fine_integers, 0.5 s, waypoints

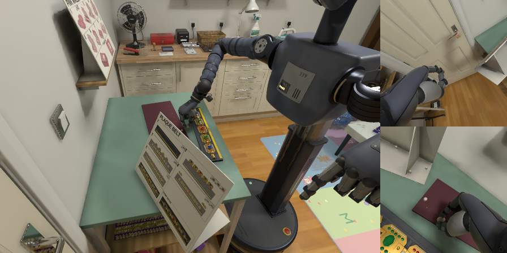R 418 -301 68, 1 15 -99, 100 0 1, 1, tips 15 34 124, 16 57 126, 7 45 64, -10 42 57, -22 42 51. L 397 384 414, 0 0 -100, -100 0 0, 0, tips 33 -78 94, 28 -110 121, 5 -40 64, -10 -38 59, -22 -37 55. Base. Camera 729 474 718, -31 -72 -62, -93 37 3
41783,-30090,6846,-21492,-21474,-1649,142,1495,3445,12440,1595,5659,12575,681,4516,6360,-1041,4242,5663,-2211,4187,5102,39731,38418,41374,-22172,22203,-3,0,3270,-7827,9446,2837,-10967,12150,540,-4001,6428,-983,-3793,5855,-2216,-3722,5465,0,0,0

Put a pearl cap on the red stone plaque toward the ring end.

32789,-31977,5378,-21446,-21453,-1604,0,1593,4036,12244,1701,5152,12371,633,4469,6406,-1069,4262,5645,-2114,4138,5227,39740,38425,41364,-22171,22198,-1,0,3313,-7784,9448,2833,-10889,12164,571,-4003,6461,-985,-3799,5847,-2171,-3731,5536,-6,-7,-3
